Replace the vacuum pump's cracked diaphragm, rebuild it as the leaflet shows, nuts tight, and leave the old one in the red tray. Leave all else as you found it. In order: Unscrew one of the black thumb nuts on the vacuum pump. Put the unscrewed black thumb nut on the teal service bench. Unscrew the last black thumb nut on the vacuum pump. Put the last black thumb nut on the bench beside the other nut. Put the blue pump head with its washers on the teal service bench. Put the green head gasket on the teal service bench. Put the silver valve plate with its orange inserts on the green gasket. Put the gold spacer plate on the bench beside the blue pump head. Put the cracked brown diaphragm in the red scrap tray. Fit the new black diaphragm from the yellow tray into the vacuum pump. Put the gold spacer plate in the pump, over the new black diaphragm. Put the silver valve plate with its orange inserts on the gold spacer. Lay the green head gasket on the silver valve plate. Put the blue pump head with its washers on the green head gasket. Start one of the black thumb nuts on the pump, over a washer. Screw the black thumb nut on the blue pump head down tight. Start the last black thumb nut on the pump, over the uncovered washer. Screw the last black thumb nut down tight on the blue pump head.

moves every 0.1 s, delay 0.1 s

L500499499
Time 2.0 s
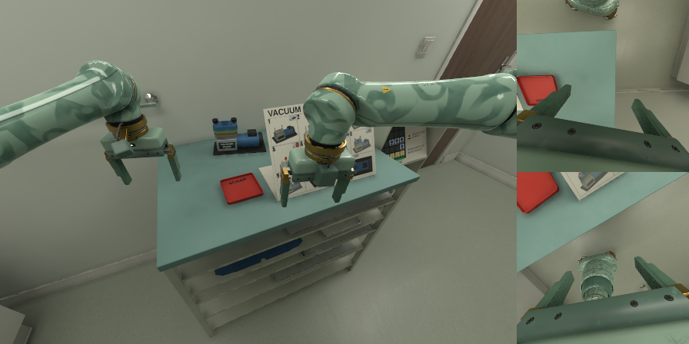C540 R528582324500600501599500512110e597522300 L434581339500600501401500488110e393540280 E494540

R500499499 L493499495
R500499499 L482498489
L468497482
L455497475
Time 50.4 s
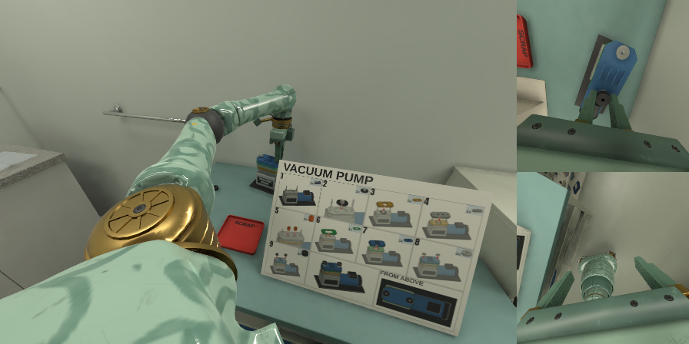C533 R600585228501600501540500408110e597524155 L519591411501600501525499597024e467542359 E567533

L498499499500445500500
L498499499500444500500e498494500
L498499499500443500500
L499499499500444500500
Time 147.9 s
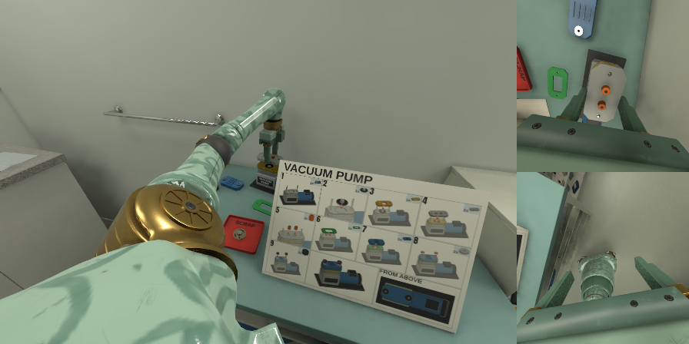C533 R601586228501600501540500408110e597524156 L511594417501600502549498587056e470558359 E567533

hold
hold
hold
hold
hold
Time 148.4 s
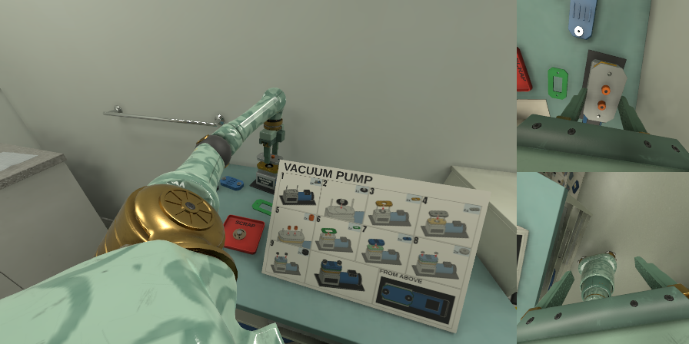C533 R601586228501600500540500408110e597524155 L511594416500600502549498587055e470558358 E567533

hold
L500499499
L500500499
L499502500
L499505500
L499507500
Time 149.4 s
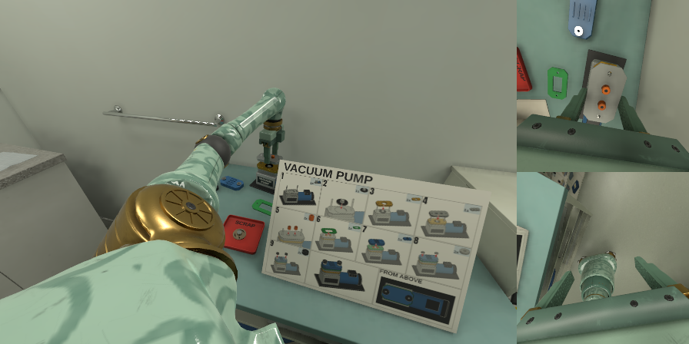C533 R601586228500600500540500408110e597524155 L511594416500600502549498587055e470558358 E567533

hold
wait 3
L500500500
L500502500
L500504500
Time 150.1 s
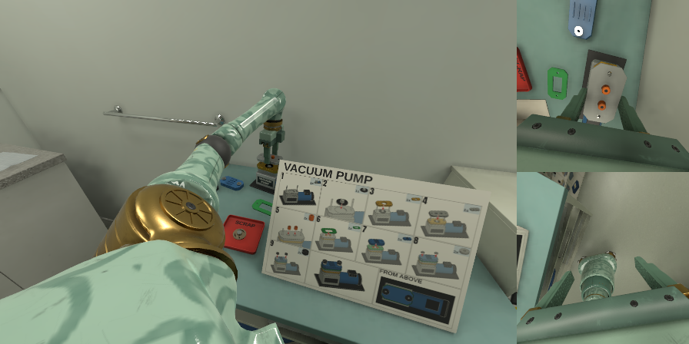C533 R601586228501600500540500408110e597524156 L511595417500600502549498587055e470558358 E567533

L500506500
L500499500
hold
hold
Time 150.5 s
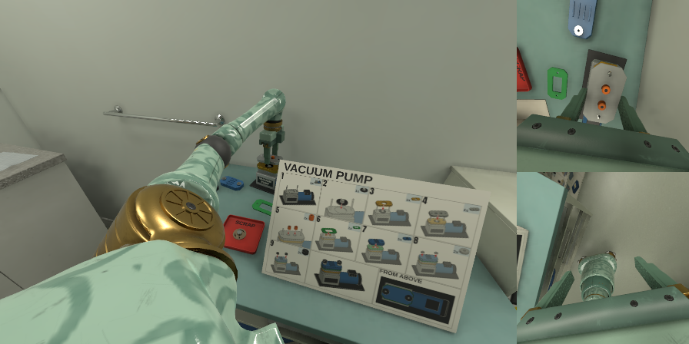C533 R601586228500600500540500408110e597524155 L511595416500600502549499587055e470558358 E567533

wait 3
L500499500
hold
L500500499
L500502499
L500504499
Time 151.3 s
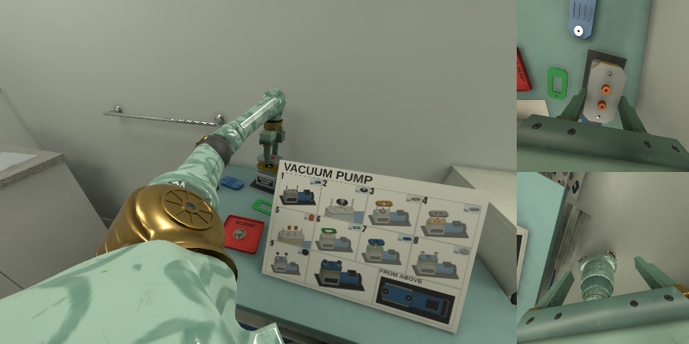C533 R601586228501600500540500408110e597524155 L511595416500600502549498587055e470558358 E567533

L499507500
L500499500
hold
hold
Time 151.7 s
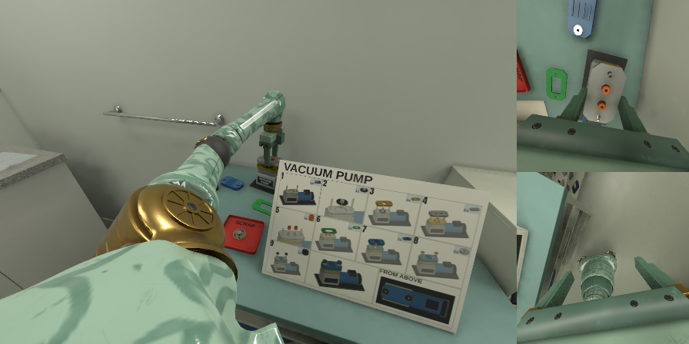C533 R601586228500600500540500408110e597524155 L511596416500600502549499587055e470558358 E567533

hold
hold
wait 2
L499499499
L499500499
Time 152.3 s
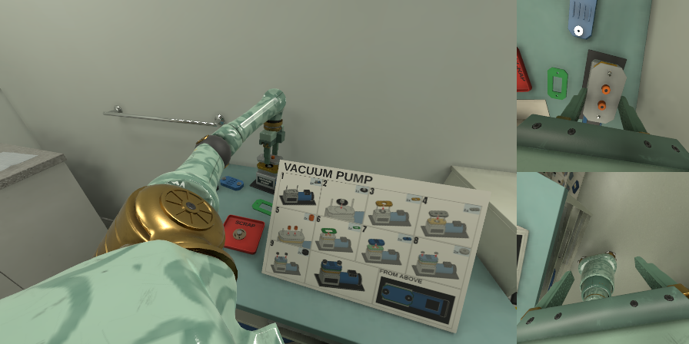C533 R601586228501600500540500408110e597524155 L511595416500600502549498587055e470558358 E567533

L499502499
L499504499
L499505500
L500505500
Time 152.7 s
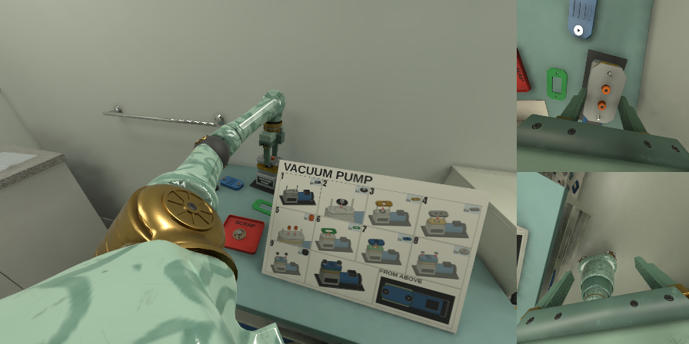C533 R601586228501600500540500408110e597524155 L511596416500600502549498587055e469558358 E567533

L500504499
L499504499
L499504500
L499505500
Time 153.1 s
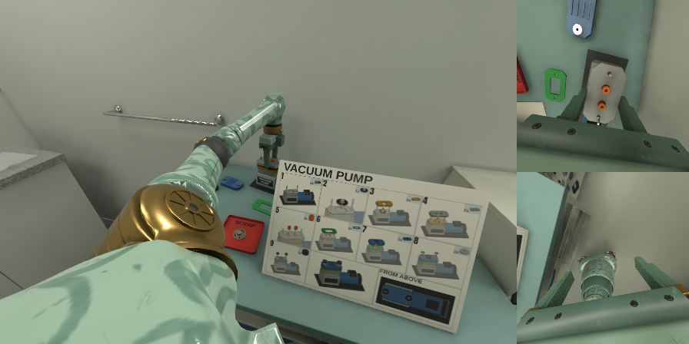C533 R601586228501600500540500408110e597524155 L511599416500600502549498587055e469559358 E567533

L499505499
L499505499
L499505500
L499499500500500500500
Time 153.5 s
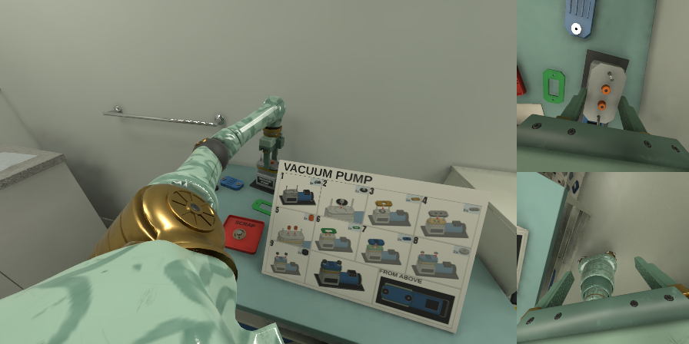C533 R601586228501600500540500408110e597524156 L511601416500600502549498587055e468560358 E567533

hold
hold
L499498499
hold
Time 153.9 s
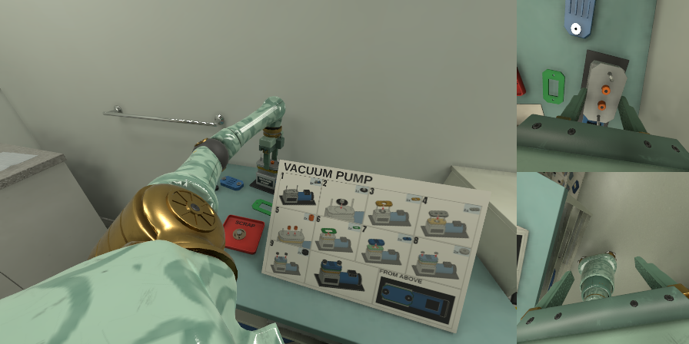C533 R601586228500600500540500408110e597524155 L511601416500600502549498587055e468560358 E567533

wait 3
L500499500
L500501499
L500503499
hold
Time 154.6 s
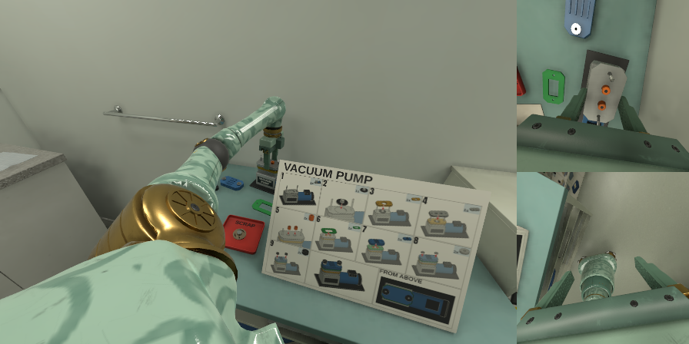C533 R601586228501600500540500408110e597524155 L511601416500600502550498587055e469560358 E567533

L500502500
hold
hold
L500499500500500500500
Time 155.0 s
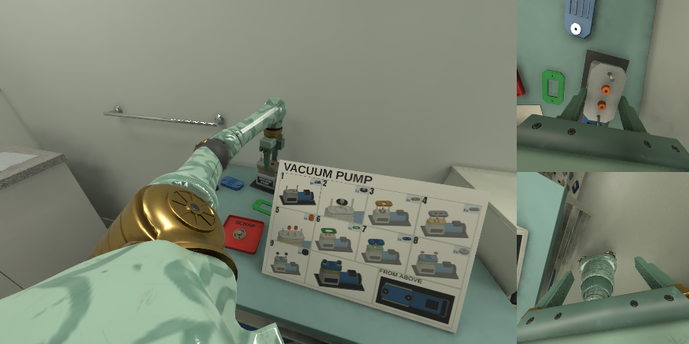C533 R601586228501600500540500408110e597524156 L511601416499600503549498587055e469560358 E567533

hold
hold
hold
hold
L499500500500500500522
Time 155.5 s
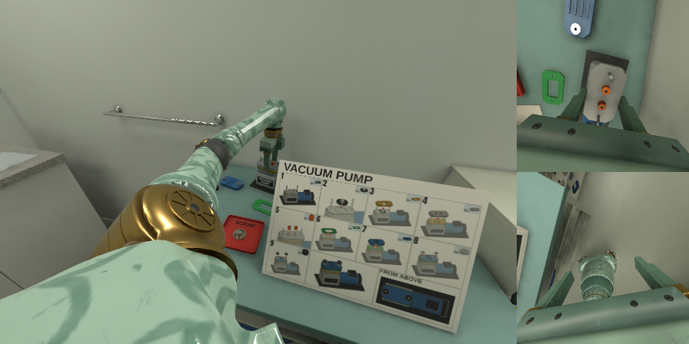C533 R601586228501600500540500408110e597524155 L511601416499600503550498587055e469560358 E567533

hold
hold
hold
L500493499500500499500
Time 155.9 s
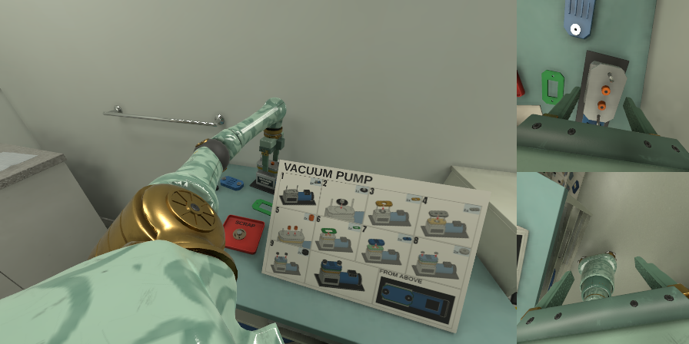C533 R601586228501600500540500408110e597524155 L511601416499600503549498587077e469560358 E567533

L500481499
L500470494
L499463486
L495468475
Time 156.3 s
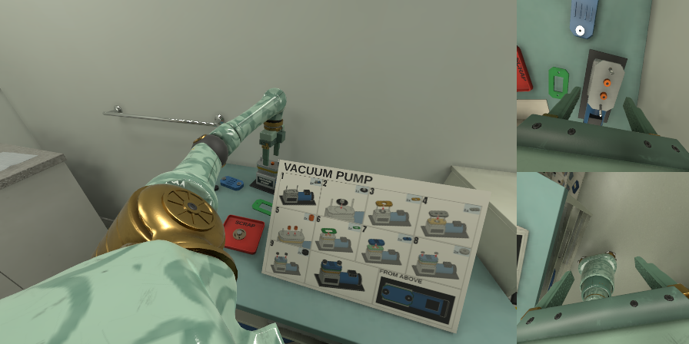C533 R601586228501600500540500408110e597524155 L511592414500600503549498587077e468558358 E567533

L493480459
L492498450
L493516450
L494534458
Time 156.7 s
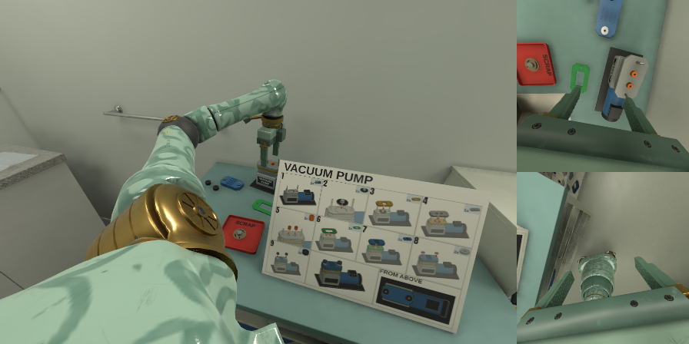C533 R601586228500600500540500408110e597524156 L509587397499600504549497587077e452545356 E567533

L494549469498499499500
L495557477
L496557482
L497547486
